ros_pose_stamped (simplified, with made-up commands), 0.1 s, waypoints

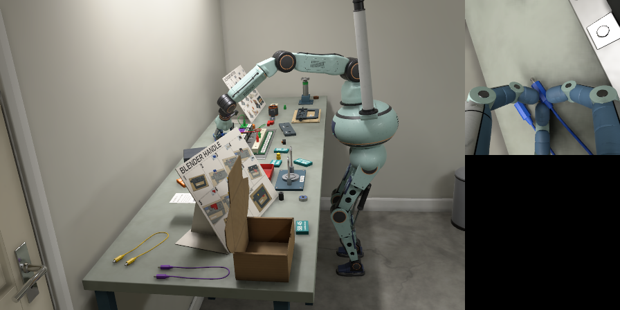R 665 154 868, 30 -52 -80, -39 70 -60, 11, tips 0 -13 133, 13 6 133, -11 6 133. Base. Camera 45 2482 1629, 22 -91 -34, -97 -21 -9
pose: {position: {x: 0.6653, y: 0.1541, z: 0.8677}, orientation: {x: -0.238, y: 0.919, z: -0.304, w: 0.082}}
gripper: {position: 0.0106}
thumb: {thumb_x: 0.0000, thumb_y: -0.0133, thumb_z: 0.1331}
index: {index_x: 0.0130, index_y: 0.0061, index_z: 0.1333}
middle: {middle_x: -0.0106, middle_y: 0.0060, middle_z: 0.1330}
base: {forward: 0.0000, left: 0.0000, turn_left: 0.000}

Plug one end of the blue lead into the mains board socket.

pose: {position: {x: 0.6659, y: 0.1536, z: 0.8647}, orientation: {x: -0.231, y: 0.920, z: -0.305, w: 0.082}}
gripper: {position: 0.0079}
thumb: {thumb_x: 0.0000, thumb_y: -0.0123, thumb_z: 0.1321}
index: {index_x: 0.0110, index_y: 0.0061, index_z: 0.1323}
middle: {middle_x: -0.0096, middle_y: 0.0050, middle_z: 0.1320}
base: {forward: -0.0002, left: -0.0003, turn_left: 0.000}
